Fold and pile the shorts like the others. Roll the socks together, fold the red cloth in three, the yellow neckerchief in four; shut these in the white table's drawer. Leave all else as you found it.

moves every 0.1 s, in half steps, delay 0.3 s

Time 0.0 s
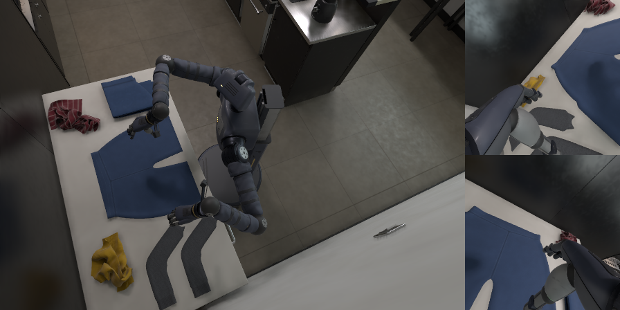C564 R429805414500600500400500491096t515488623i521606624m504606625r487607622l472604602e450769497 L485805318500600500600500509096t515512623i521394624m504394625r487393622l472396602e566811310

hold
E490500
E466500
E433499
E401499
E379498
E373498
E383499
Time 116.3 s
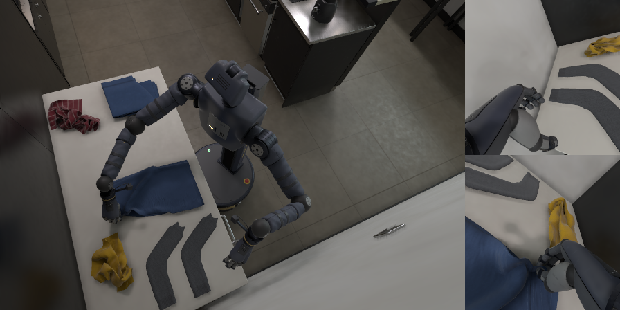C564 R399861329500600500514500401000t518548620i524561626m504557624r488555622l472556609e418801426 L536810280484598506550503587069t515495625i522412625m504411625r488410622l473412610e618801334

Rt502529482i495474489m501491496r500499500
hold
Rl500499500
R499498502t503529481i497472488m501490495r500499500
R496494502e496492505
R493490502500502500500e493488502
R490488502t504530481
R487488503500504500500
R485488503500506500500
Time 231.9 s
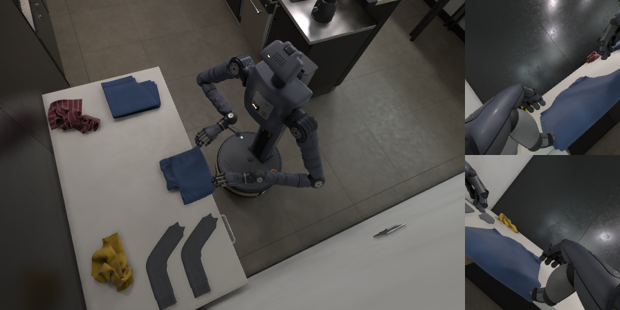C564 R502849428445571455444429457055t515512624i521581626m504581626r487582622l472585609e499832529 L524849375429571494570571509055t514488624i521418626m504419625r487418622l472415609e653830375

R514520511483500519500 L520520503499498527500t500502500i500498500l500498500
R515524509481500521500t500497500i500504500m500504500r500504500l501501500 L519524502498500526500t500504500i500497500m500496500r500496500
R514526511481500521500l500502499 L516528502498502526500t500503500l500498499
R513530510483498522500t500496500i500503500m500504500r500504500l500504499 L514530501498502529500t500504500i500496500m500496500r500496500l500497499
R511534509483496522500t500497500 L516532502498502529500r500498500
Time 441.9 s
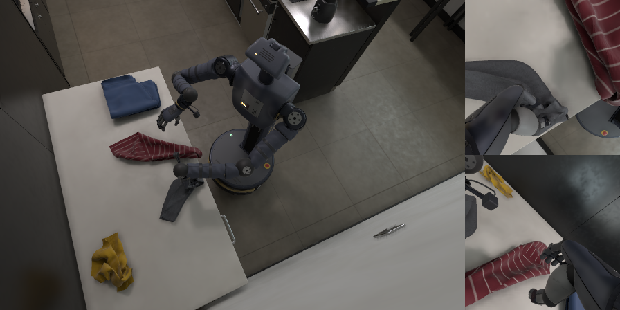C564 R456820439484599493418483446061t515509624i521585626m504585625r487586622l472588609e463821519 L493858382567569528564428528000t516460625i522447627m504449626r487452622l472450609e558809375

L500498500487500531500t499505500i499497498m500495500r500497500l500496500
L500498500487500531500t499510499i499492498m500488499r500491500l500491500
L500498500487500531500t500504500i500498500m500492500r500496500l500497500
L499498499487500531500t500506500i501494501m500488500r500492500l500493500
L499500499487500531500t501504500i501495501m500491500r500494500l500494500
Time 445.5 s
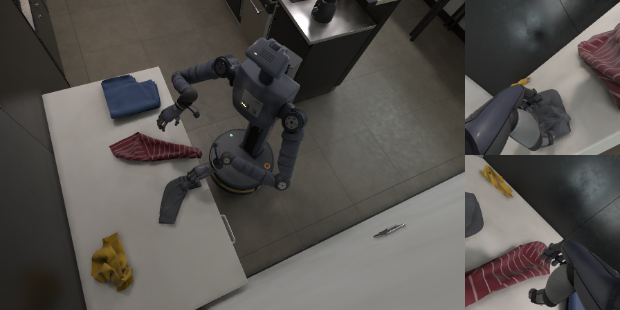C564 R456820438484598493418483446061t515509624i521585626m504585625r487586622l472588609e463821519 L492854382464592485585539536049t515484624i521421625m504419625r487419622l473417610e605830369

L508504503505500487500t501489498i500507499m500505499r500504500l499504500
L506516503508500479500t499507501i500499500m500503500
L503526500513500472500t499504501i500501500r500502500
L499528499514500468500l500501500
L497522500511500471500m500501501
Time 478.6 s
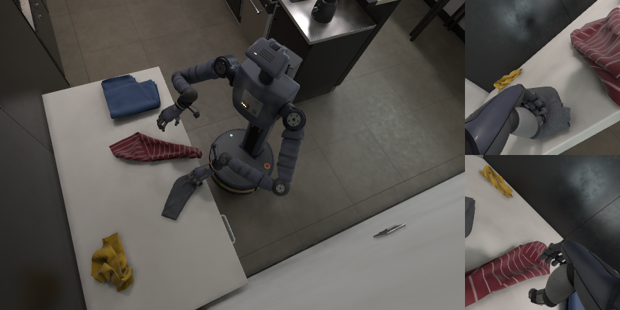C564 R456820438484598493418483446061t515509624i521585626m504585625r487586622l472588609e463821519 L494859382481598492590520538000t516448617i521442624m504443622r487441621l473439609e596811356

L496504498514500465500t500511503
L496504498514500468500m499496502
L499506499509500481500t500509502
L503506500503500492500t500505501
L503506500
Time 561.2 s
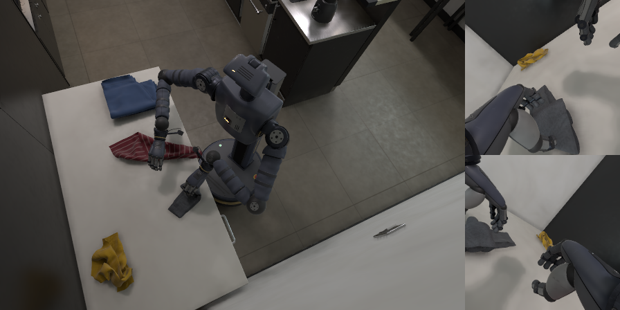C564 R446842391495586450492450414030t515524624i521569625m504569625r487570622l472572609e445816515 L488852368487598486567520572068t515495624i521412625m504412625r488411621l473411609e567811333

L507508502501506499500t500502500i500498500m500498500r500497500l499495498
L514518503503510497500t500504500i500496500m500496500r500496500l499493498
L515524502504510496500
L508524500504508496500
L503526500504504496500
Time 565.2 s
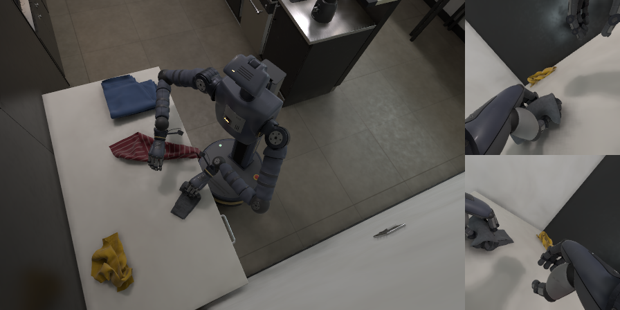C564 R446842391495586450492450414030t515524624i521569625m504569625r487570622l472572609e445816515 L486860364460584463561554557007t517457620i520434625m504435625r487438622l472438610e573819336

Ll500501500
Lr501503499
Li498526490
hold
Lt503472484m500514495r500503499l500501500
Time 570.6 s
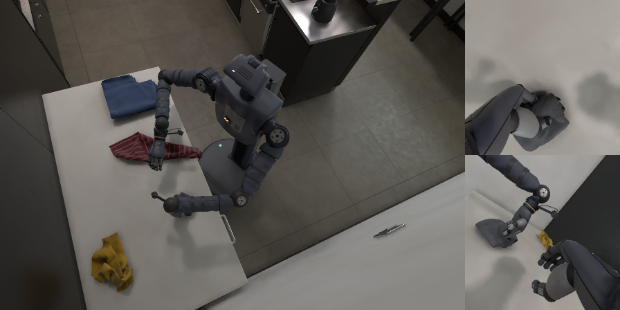C564 R446842391495586450492450414030t515524624i521569625m504569625r487570622l472572609e445816515 L475857346534571562535429562005t521461623i520439626m505441625r487446622l472445610e548806338

L499498499481500509500t494509500i501496499m499495499r501493500l500493500
L500500497481500509500t495506500
L500500497483500511500t496507500i500494500m500493500r500495500l500494500e517496489
L500500497483500511500t498506499i500495500r500496500l500495500
L499498496484500509500t499507499r500496500l500495500
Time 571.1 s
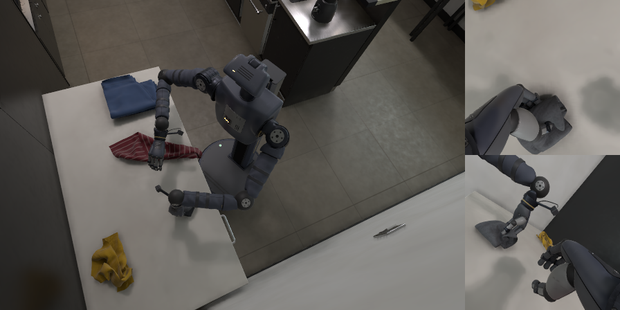C564 R446842391495586450492450414030t515524624i521569625m504569625r487570622l472572609e445816515 L474858345527584548540445573020t515471624i521437625m504436625r488436622l472435610e553807336

L497500497484500509500t502503500i500496500m500497500r500496500l500495500
L497500497484500509500r500496500l500496500
L499500499484500509500t502502501i500495501m500496500r500495500l500495500
L500500497484500509500t501501500r500496500
L500500497481500509500t501503500i500496500m500496500r500496500l500496500
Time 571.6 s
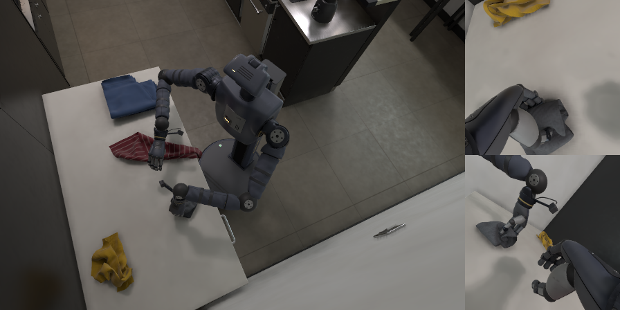C564 R446842391495586450492450414030t515524624i521569625m504569625r487570622l472572609e445816515 L474858344520591536544459580034t513480624i521430625m504430625r488430622l472428610e556807335

L500500500480500510500t500503500i499497500m500496500r500496500l500496500
L500498500478500512500
L501496501475500515500t500503500i500496500m500496500r500496500l500497499
L501494501470500517500t500503500l500497499
L503492503468500518500t500504500i500496500m500496500r500496500l500496500
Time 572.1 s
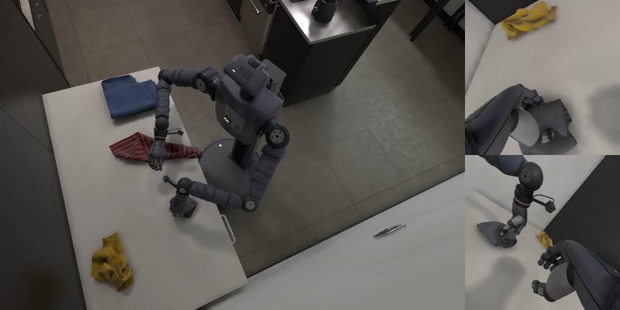C564 R446842391495586450492450414030t515524624i521569625m504569625r487570622l472572609e445816515 L473858343510598518548479585044t515483624i521424626m504424625r488423622l472421610e559808334

L501490504468500518500e506502497
L501488501474500513500t500504500i500496500m501496500r500496500l500496500
L500486500481500509500
L501482501m500498500
L503480503
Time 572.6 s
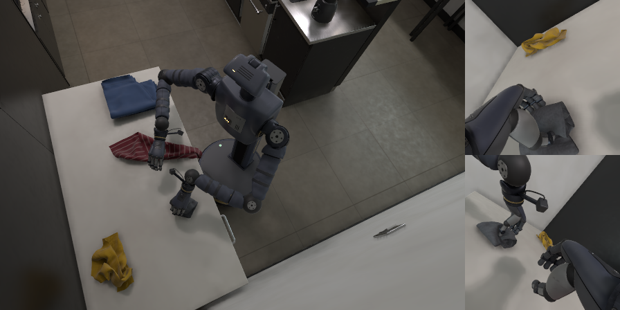C564 R446842391495586450492450414030t515524624i521569625m504569625r487570622l472572609e445816515 L473856342496600493549508587053t515487624i521419626m503419626r488418622l472416609e561809334

L503474503
L503470506
L505466509501500499500
L505464512
L507462510504500499500
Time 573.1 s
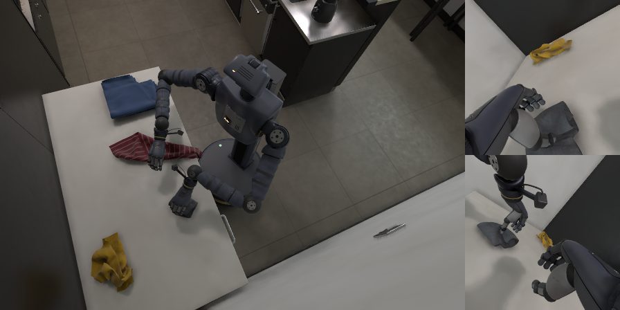C564 R446842391495586450492450414030t515524624i521569625m504569625r487570622l472572609e445816515 L473850342492598485548517586058t515490624i521416626m504416625r488416622l472414609e561807333

L507462510506500497500e493478493
L503474506e495484494
hold
hold
hold
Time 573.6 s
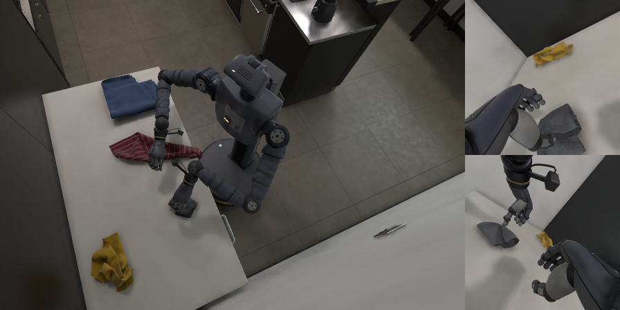C564 R446842391495586450492450414030t515524624i521569625m504569625r487570622l472572609e445816515 L474842345493599488548514586058t515490624i521416626m504416625r488416622l472414609e560804332

hold
L499514499500504500500t500499500r500502500l500502500
L497528497500506500500t501493500i500503500m500502500r500503500l500503500
L496536496500508500500t500498500m500503500
L494534497500508500500t501491499i500505499r500503500l500503500
L497534497t499500500i500502500m500503500
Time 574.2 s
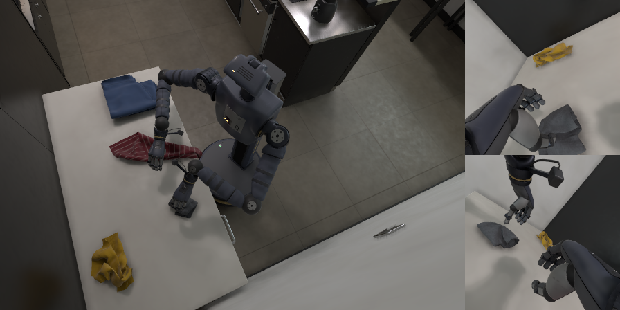C564 R446842391495586450492450414030t515524624i521569625m504569625r487570622l472572609e445816515 L474842345493599488550514586058t515489624i521416626m504416625r488417622l472415609e560805332

L499534499500504500500t500493500i500504500
L500536500t500503500i500500501
L500534500t500501500i500501500r500501500l500501500e504510504
L501534501t500503500m500501500e501508504
L501532501503500500500r500504500l500503500
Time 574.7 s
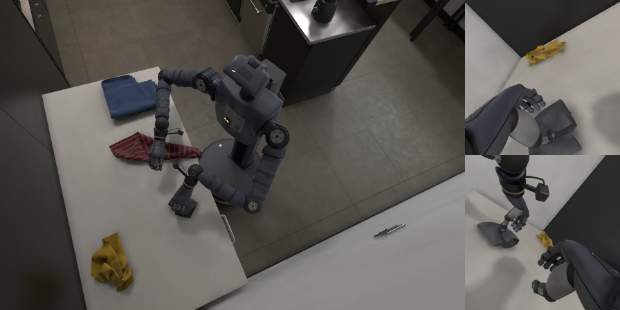C564 R446842391495586450492450414030t515524624i521569625m504569625r487570622l472572609e445816515 L473852344493599488554514583045t515482624i521422625m504420626r488420622l472418609e563809333

L500522500t500492499i500505499m500503499r500507500l500506500
L499508499500500500500t501482497i500510499m500505499
L497502497t503468492i500517497m500509498l500504500
L497502497497500500500t504462485i499521494m500512497r500504500l500504500
L497502497497500503500t502475490i499516496m500511498r500506500l500506500
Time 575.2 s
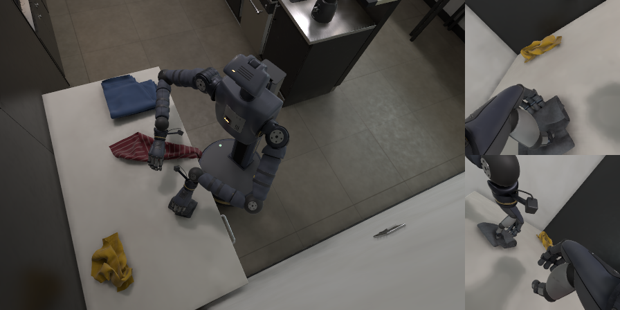C564 R446842391495586450492450414030t515524624i521569625m504569625r487570622l472572609e445816515 L473859345493599490554513583045t515483624i521423625m504422625r488424622l472422609e563810334

L499502496496500504500t501487495i499512497r500507500l500507500
L499502496494500503500t500495499i500508499m501503500r500504500l500503500
L499502499493500504500t499507503i501502500m500500501r500501500l501500500
L497502497494500505500t499515504i501497501m500498502r500498500l500497500
L499502496494500505500t499514504i500498501m500501502r500500499l500499500
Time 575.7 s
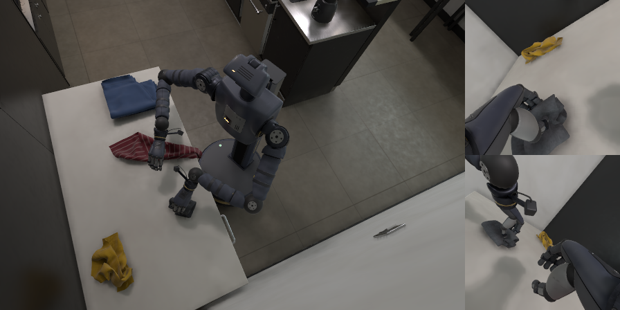C564 R446842391495586450492450414030t515524624i521569625m504569625r487570622l472572609e445816515 L473859344491599486554516583009t517459620i520435624m504433623r488433622l472431609e563811334

L500502497493500504500t499511503i500498501l500501500
L499502499491500505500t499503501i500502500m500504500r500503500l500503500
L499502499491500505500t500490498i500506499m500503499r500506500l500507500
L499504499490500507500t502478493i499511497m500505498
L500504497487500509500t503467486i499517494m500508496r500505500
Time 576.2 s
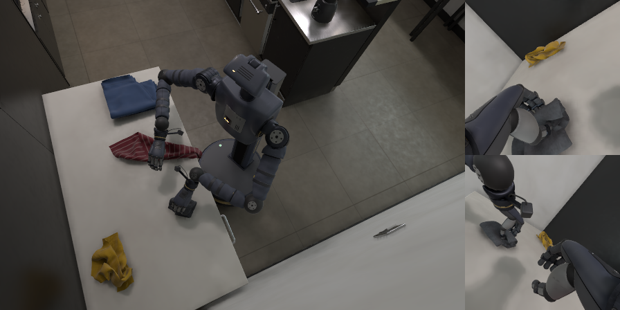C564 R446842391495586450492450414030t515524624i521569625m504569625r487570622l472572609e445816515 L472859343487597481553523581023t516472624i521433625m504433626r488432621l472430609e563811334

L501504499484500512500t504467483i499518493m501510496l500502500
L501502499480498513500t504468482i500520492m501510496r500503500e500508506
L499502499475498515500m501510496l500502500
L497500500480500513500t504468482i499521491m500511496r500503500l500502500
L500500500485500511500t504468482r500503500l500502500
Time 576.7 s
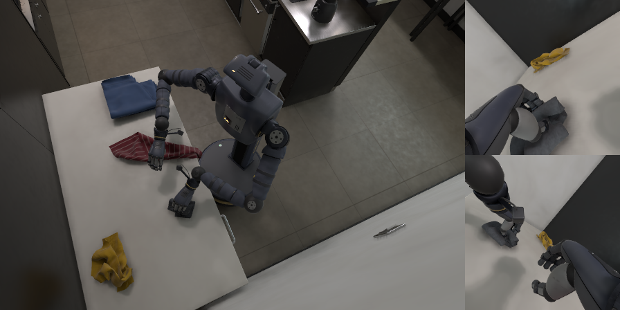C564 R446842391495586450492450414030t515524624i521569625m504569625r487570622l472572609e445816515 L472859342479592468550538578007t516460621i520438624m504438624r487438622l472437609e564814336

L501500499491500505500i497522491m500512496r500503500l500502500
Lt504468481r500503499
Lt504467481r500503499
Li498524490m500512495l500501500
Lr500503500
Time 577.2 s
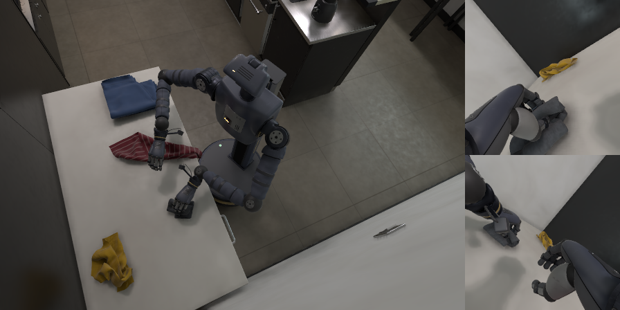C564 R446842391495586450492450414030t515524624i521569625m504569625r487570622l472572609e445816515 L471859341471585456546553571006t517459621i522438625m504438625r487440622l472440609e564816337

L500500500i500525490m501513495l500501500
hold
Ll500501500
Lt504467481r501502499
Li504525490
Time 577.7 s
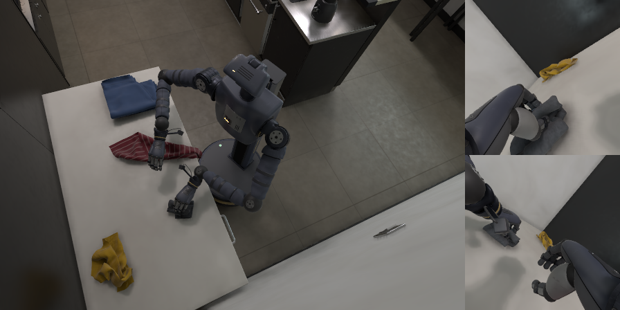C564 R446842391495586450492450414030t515524624i521569625m504569625r487570622l472572609e445816515 L471859341471585455546553571005t516458621i516437625m504439625r487442622l472442609e564816337

Ll500501500
Lt504466480m501513495r500502499
Li504526490
Lr500503500
Ll500501500
Lt502464479i496526489m499514494
Lr500503499l500501500
Lr500503499l500501500
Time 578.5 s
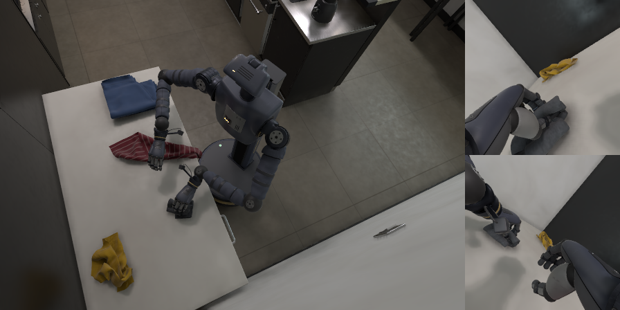C564 R446842391495586450492450414030t515524624i521569625m504569625r487570622l472572609e445816515 L471859341471585455546553571005t520459622i526439626m505439626r487443623l472443609e563816337

Lt504464478i501528488m501514494
Li502528488m502514494
hold
Ll500501500
Lr501502499
L500500500
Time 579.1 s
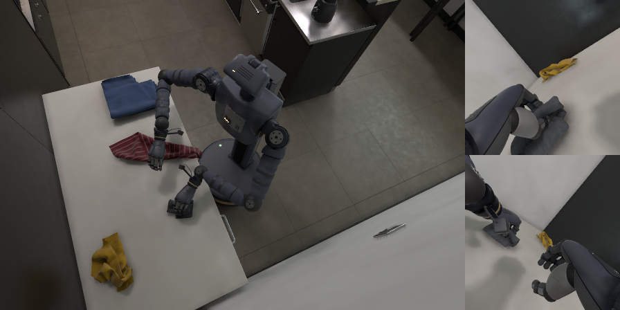C564 R446842391495586450492450414030t515524624i521569625m504569625r487570622l472572609e445816515 L471859341471585455546553571004t517458622i519438626m503440626r487445622l472445609e563816337

L500494500504500499500
L500488500509500495500
L500478500512500492500
L501472501517500489500e498476486
L501468501523500487500r500502500
L503464503526500484500
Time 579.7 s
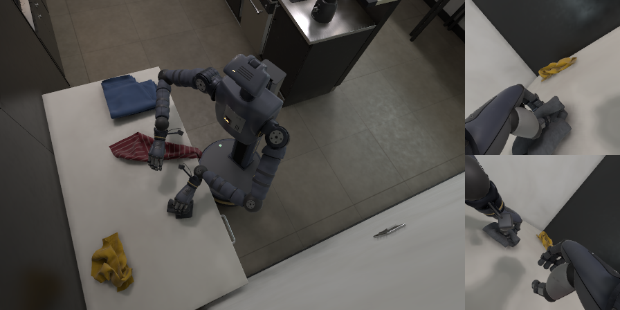C564 R446842391495586450492450414030t515524624i521569625m504569625r487570622l472572609e445816515 L471857341474587459548549573004t518459623i520438626m504440626r488445622l472446609e564815336

L503466506528500480500
L503468506528500480500m501514494r500502499
L501472504529500481500t503462477
L503474503529500481500i499527488e489476491
L504476504529500481500e488476492
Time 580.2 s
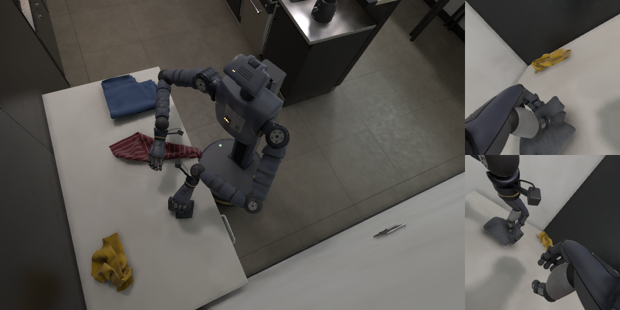C564 R446842391495586450492450414030t515524624i521569625m504569625r487570622l472572609e445816515 L472849343487597479553524581004t518459623i520439626m504441626r487446622l472446609e563809333

L505478506529500481500r500502500l500501500e487480495
L504482507529500481500
L504486507529500481500i497526488
L504490507529500481500
L505494506528500483500
